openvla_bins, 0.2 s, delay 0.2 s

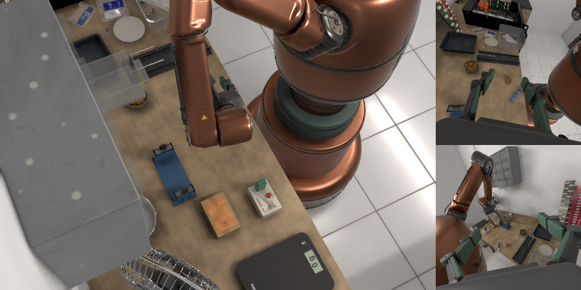R 6 -663 1439, -35 92 -19, -94 -35 7, 138. L -26 -152 1491, -23 -42 88, 96 -22 14, 72. Camera 1514, 5 -41 -91

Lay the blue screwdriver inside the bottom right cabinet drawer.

128 128 128 128 128 128 255 140 132 150 130 139 154 133
